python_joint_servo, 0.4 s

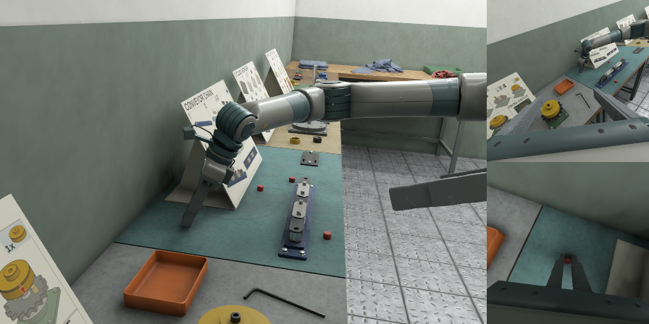R joints 83 7 -88 66 -115 73 51, 796 36 18, 38 7 -92, 20 -98 0, 17. L joints 75 127 -64 138 135 -33 139, 384 434 305, 77 -46 -44, -56 -82 -12, 128. Torso joints 659. Base. Camera 512 939 488, 17 -93 -32, -98 -19 6
right.servo_j([1.446, 0.119, -1.534, 1.157, -2.003, 1.279, 0.890])
right.gripper.move(0.017)
left.servo_j([1.307, 2.216, -1.119, 2.416, 2.357, -0.571, 2.433])
left.gripper.move(0.128)
torso.move(0.659)
base.move(0.000, 0.000, 0.000)

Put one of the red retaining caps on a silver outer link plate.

right.servo_j([1.463, 0.123, -1.527, 1.169, -1.993, 1.295, 0.891])
right.gripper.move(0.010)
